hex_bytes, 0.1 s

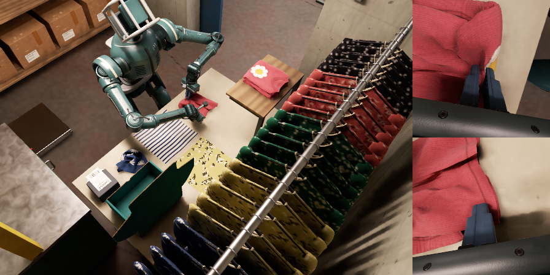R 0 1481 1097, 25 85 46, 74 14 -66, 0. L -73 1463 1231, -17 97 -19, -75 0 66, 8. Base. Camera 1501, 2 84 54, 100 -3 0

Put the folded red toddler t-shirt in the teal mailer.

800800800800800800FFF80181A7E7800800800EF0800800800
